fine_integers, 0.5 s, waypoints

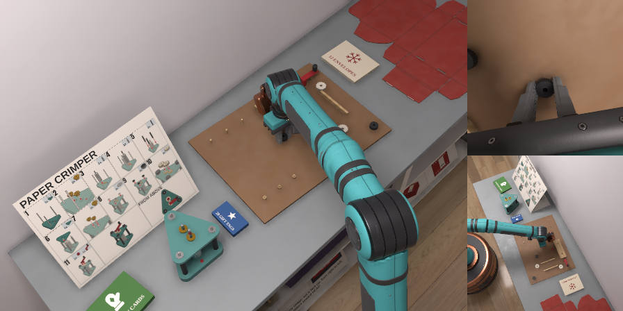R 786 -28 25, -1 0 -100, -24 97 0, 24. Camera -152 376 1403, 55 -14 -82, -34 -94 -7
78611,-2784,2541,3863,-31090,-44,2380

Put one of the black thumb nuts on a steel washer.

71481,6795,7715,14046,-27994,-58,2272
